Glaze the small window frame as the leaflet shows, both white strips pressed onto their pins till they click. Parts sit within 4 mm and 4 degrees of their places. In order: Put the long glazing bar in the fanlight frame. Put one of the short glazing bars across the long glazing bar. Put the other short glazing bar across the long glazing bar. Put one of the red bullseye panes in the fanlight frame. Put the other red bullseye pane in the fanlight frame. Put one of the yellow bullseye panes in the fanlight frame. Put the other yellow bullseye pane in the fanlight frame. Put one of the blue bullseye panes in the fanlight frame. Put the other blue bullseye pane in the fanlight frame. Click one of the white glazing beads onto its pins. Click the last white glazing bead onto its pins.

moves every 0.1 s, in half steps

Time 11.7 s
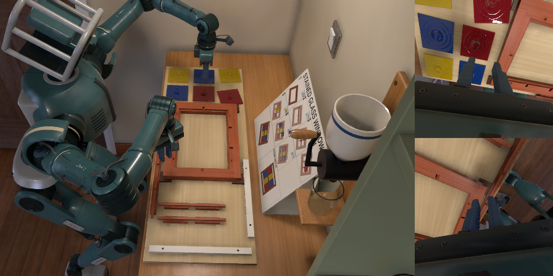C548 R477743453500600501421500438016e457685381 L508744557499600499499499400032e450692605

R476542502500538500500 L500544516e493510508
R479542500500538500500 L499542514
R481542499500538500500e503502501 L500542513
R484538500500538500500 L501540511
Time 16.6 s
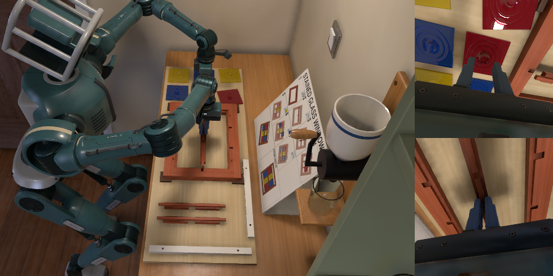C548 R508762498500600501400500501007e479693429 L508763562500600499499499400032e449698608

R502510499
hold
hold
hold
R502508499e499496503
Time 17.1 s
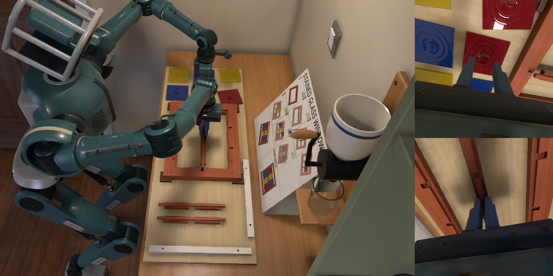C548 R508763498500600501400500501007e480694429 L508763562500600499499499400032e449698608

R501514497
R499516498
R500514500
R500510504
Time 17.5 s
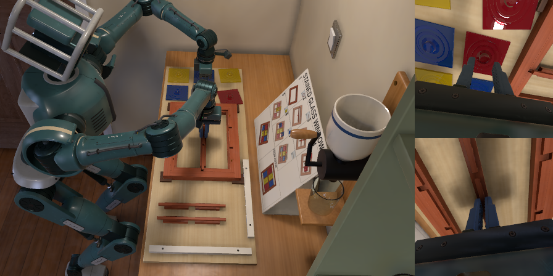C548 R508765498500600501400500501007e480694430 L508763562500600499499499400032e449698608

R499506507
R500504504
R498504501
R495504498
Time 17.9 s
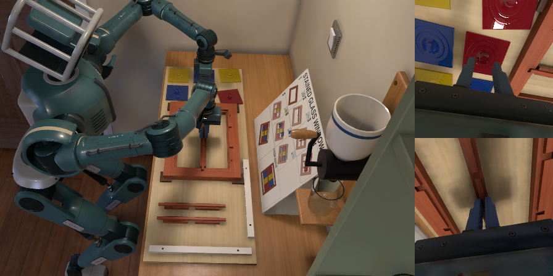C548 R508767498500600501400500501007e480695430 L508763562500600499499499400032e449698608

R492504498
R495506498
R499506498
R502506499
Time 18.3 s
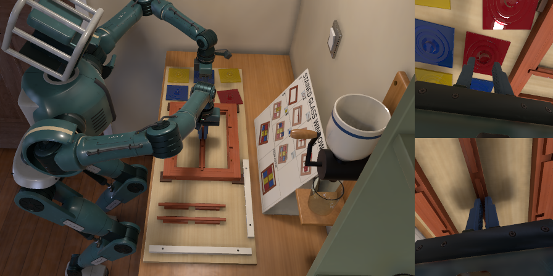C548 R507768498501600501400501501007e480695430 L508763562500600499499499400032e449698608

R502506499
R502504499
hold
hold
R502500499500500500510
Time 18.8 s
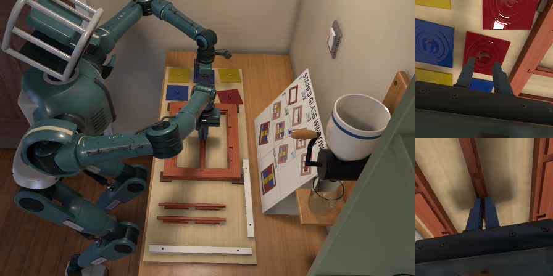C548 R507768498500600501400500501007e480696430 L508763562500600499499499400032e449698608

R502500499500500500508
hold
hold
R498492501
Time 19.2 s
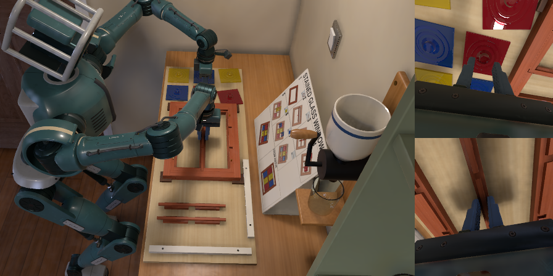C548 R508769498500600501400500501015e480696430 L508763562500600499499499400032e449698608

R500476500500498500500
R499460494500494500500
R500450484500486500500
R499458469500476500500
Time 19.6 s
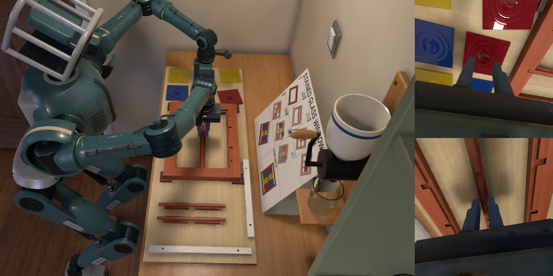C548 R508761496500600501400500496015e479692428 L508763562500600499499499400032e449698608

R499478455500468500500
R498494442500464500500
R497500431500462500500
R498500424498462501500
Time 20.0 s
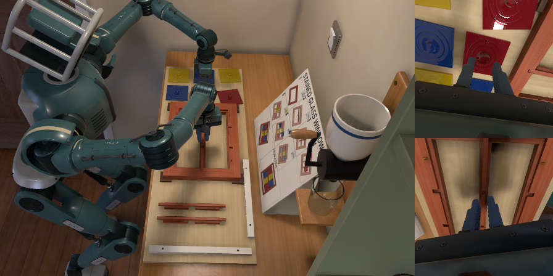C548 R507758485501600501404501470015e477692416 L508763562500600499499499400032e449698608

R498500424498464501500
R498500424500464500500
R498500424500462500500e476502434
R498500424500462500500e474502439
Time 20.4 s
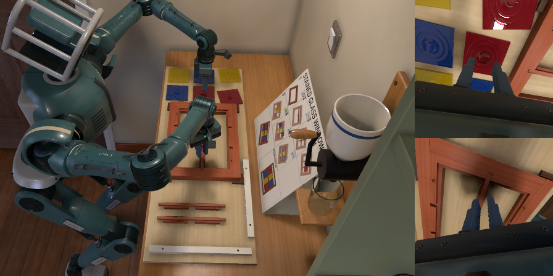C548 R506758468501600501416501445015e473693401 L508763562500600499499499400032e449698608

R499500426498464501500e472506440
R498500424498464501500e470510441
R498500424500464500500e467510443
R498500424500462500500e465512444
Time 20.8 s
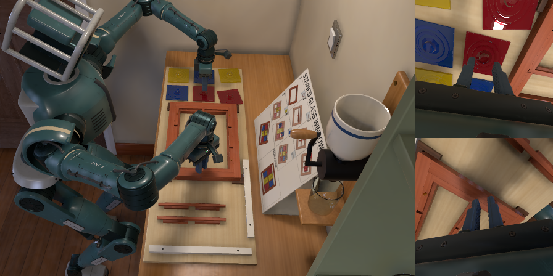C548 R506758454501600501431501427015e466694388 L508763562500600499499499400032e449698608

R498500424500462500500e463510447
R498500424498462501500
R498500424498464501500
R499500426500464500500
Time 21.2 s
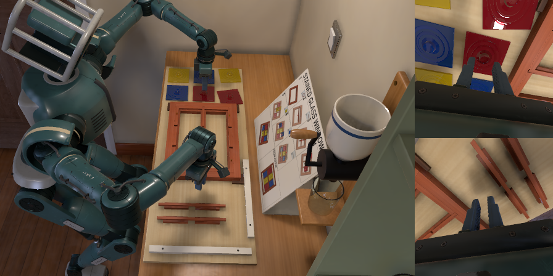C548 R505758438500600501454501411015e458697377 L508763562500600499499499400032e449698608

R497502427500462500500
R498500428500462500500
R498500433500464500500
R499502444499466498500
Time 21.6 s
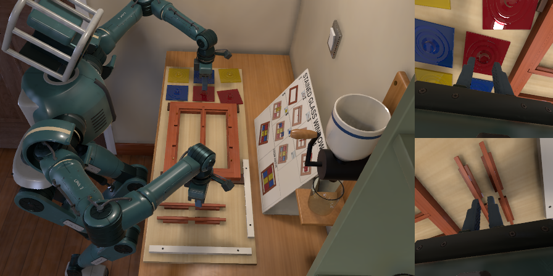C548 R505758421500600502483502401015e450700369 L508763562500600499499499400032e449698608

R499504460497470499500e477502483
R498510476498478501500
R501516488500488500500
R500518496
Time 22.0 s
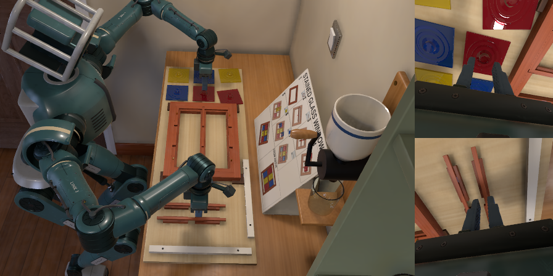C548 R504761414501600501500501400015e446702367 L508763562500600499499499400032e449698608

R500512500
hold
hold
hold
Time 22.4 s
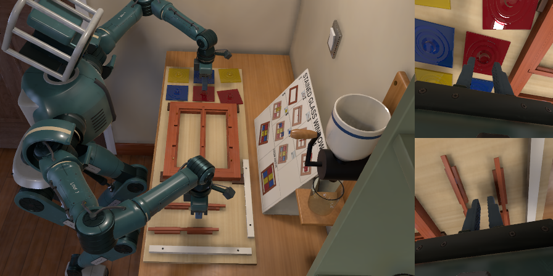C548 R504762414501600501500501400015e446702366 L508763562500600499499499400032e449698608

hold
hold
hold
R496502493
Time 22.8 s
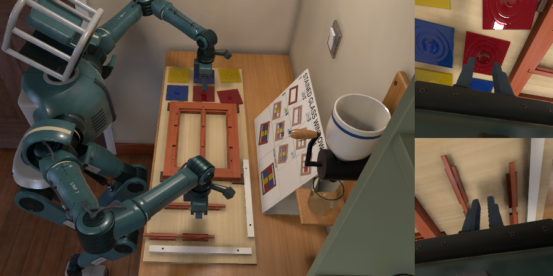C548 R504762414501600501500501400015e446702366 L508763562500600499499499400032e449698608

R489502483500498500500
R480500468
R475502459498498501500
R477516462498498501500
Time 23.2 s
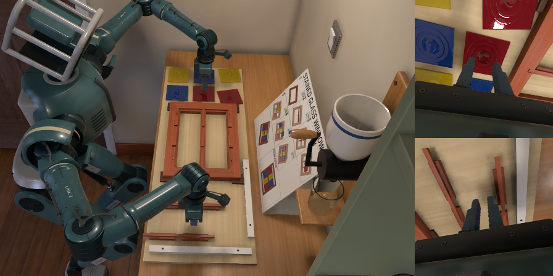C548 R500763407501600500501500400015e441704363 L508763562500600499499499400032e449698608

R483530473
R491532487
R497526495500498500500
R500520500
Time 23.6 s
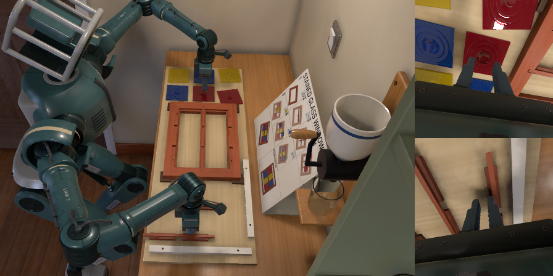C548 R498769405500600500502500400015e438706361 L508763562500600499499499400032e449698608

R500514500
R500512500
hold
hold
R500496500
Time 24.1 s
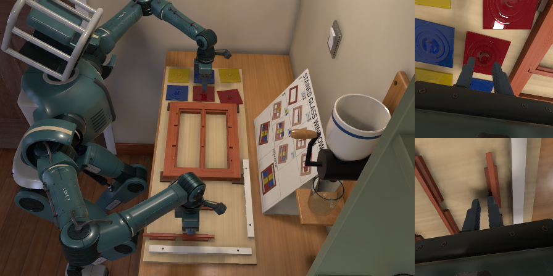C548 R498769405501600500502500400015e438706361 L508763562500600499499499400032e449698608

R499478498
R497454495502502499500
R493444488e484482495
R489462479500504500500
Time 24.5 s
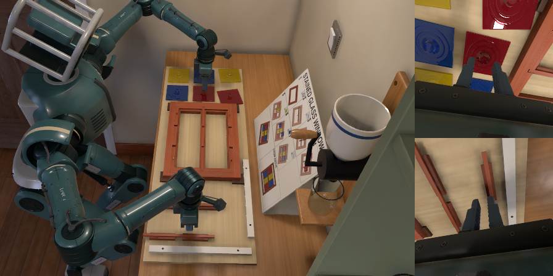C548 R497760403501600500501500400015e436704360 L508763562500600499499499400032e449698608

R486490474500504500500
R488510482
R494518489
R499516498
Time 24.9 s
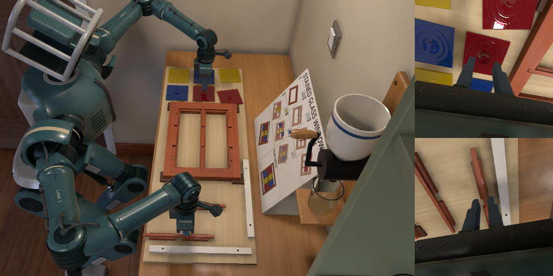C548 R495761400501600500500500400015e432705359 L508763562500600499499499400032e449698608

R500510500
hold
hold
hold
R500512500
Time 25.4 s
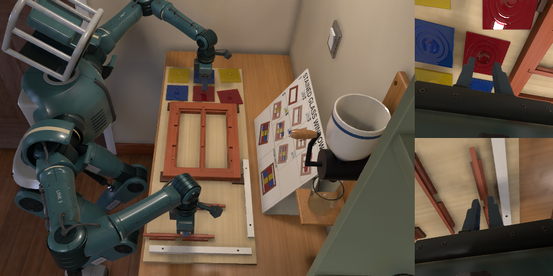C548 R495763400501600500500500400015e432706359 L508763562500600499499499400032e449698608

R498526501
R498532501
R500530500
R500522500
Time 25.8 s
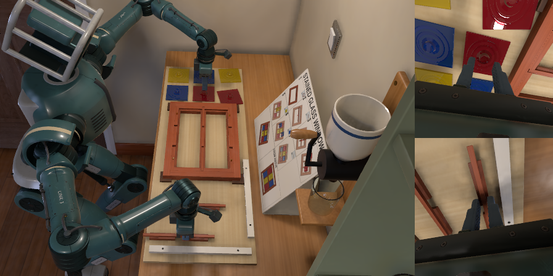C548 R495768400501600500500500400015e432707359 L508763562500600499499499400032e449698608

R500516500
hold
hold
hold
R500500500500500500485
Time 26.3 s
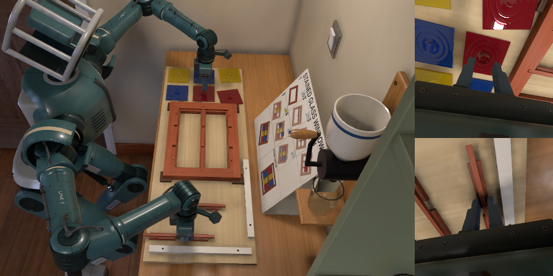C548 R495770400501600500500500400015e433708359 L508763562500600499499499400032e449698608

hold
hold
hold
R500490500
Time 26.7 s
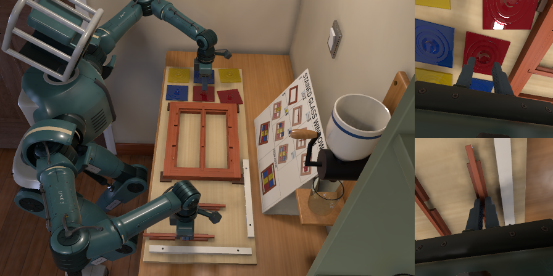C548 R495770400501600500500500400007e433708359 L508763562500600499499499400032e449698608

R500476500
R501454502
R500436504
R504438520
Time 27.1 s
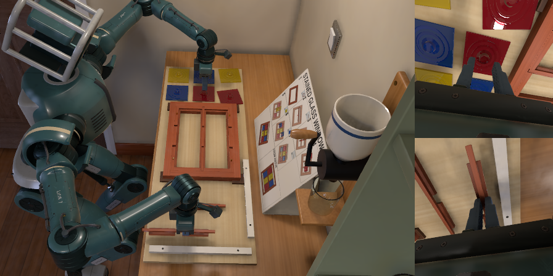C548 R495763400501600500500500400007e432706359 L508763562500600499499499400032e449698608

R509460545e532474517
R514484572501500502500e548472526
R519496594503500501500
R522500608504500500500
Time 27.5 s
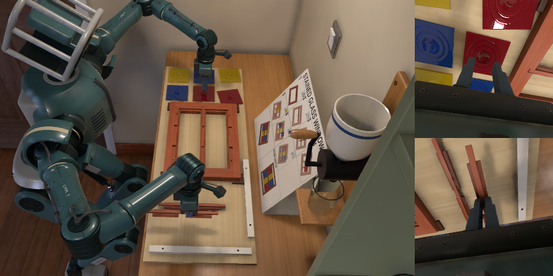C548 R498756414500600501500501400007e442701364 L508763562499600500499500400032e449698608

R522500613504500500500
R521500611504500500500
R522500613506500499500e569484565
R521500611507500501500e564486568
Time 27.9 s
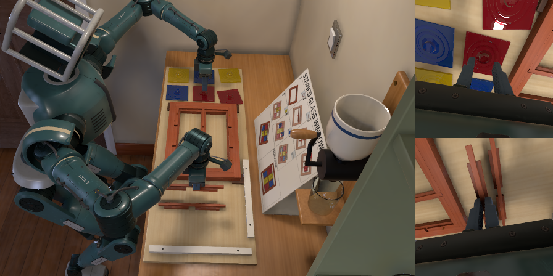C548 R503756438500600504500504400007e458697377 L508763562500600500499500400032e449698608

R523500610506500499500e560488572
R521500611506500499500e555490577
R521500611506500499500
R523498610506500499500
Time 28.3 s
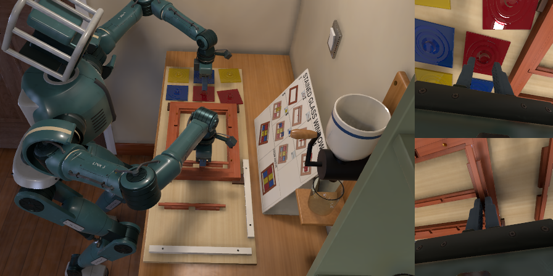C548 R508756462500600508500508400007e470695393 L508763562500600500499500400032e449698608

R523500610504500500500
R520508600
R515520578504500498500
R510528552
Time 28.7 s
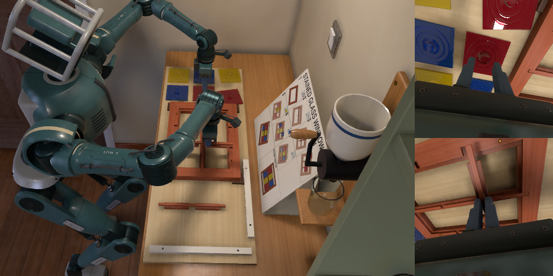C548 R512757481500600510500510400007e478697411 L508763562500600499499499400032e449698608

R506528524
R504522507
R501514502
hold
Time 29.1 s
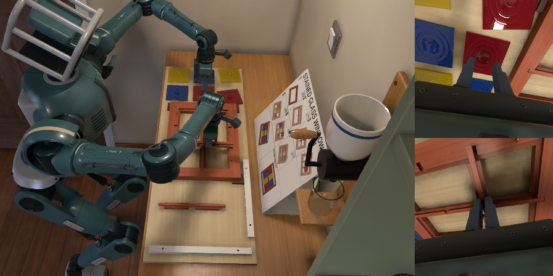C548 R513763486501599511500511401007e479700414 L508763562500600499499499400032e449698608

hold
hold
R502508499
R503516501e501498506
R501518502e502500508
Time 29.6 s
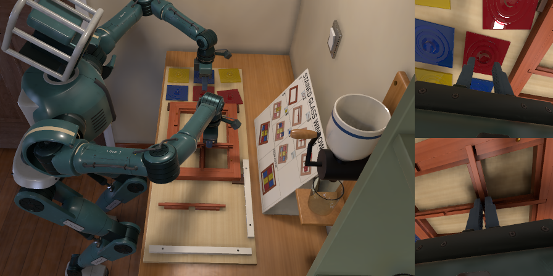C548 R513764486501599511500511401007e479700414 L508763562500600499499499400032e449698608

R501514502e501504502
R496510500e502506499
R493506499
R495508498
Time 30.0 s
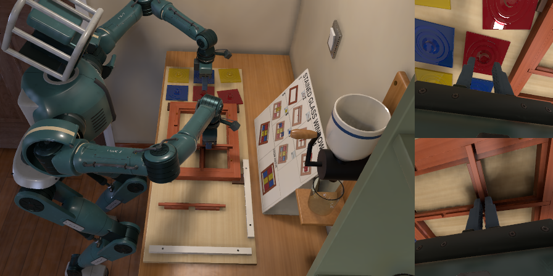C548 R513766486501599511500511401007e479700414 L508763562500600499499499400032e449698608

R499508498
R502504495
R502504492498500501500
R502508495491500500500
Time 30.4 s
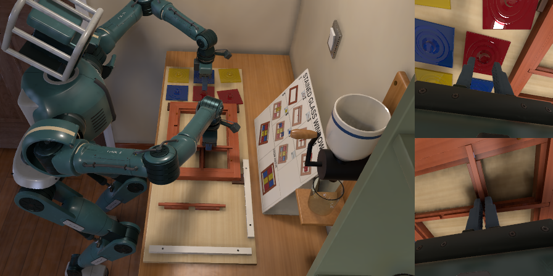C548 R513767486500599511500511401007e479701413 L508763562500600499499499400032e449698608

R502508499484500500500
R502506504486500499500
R502504504490500499500
R501502502
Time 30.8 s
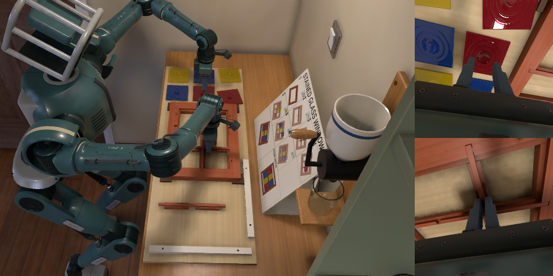C548 R513769486501600502499502400007e480700419 L508763562500600499499499400032e449698608

hold
R501502502500500500500
hold
hold
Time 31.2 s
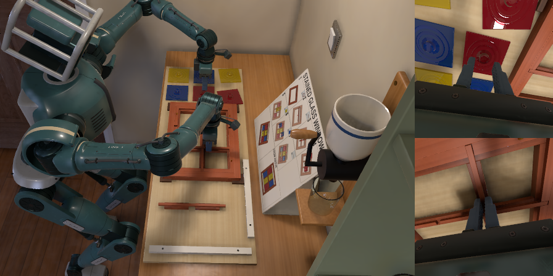C548 R513769486501600500499500400007e480700420 L508763562500600499499499400032e449698608

R500500500
hold
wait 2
R500500500500500500510
R500500500500500500508
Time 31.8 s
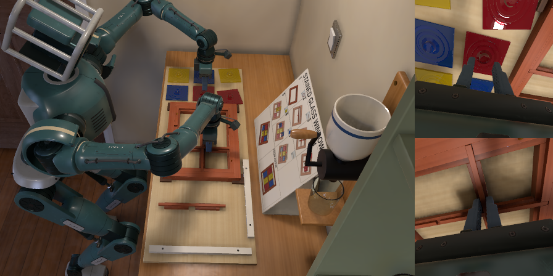C548 R513769486501600500499500400016e480700419 L508763562500600499499499400032e449698608

hold
hold
hold
R500488500
R500472500
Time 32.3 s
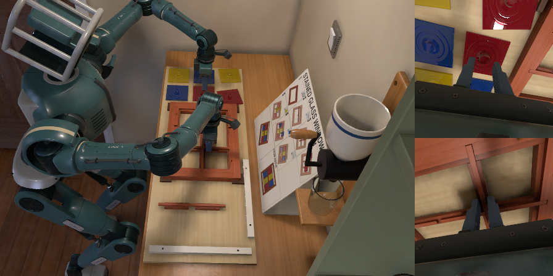C548 R513768486500600500499500400015e480700419 L508763562500600499499499400032e449698608

R499456489
R496450472
R492462447
R491482428
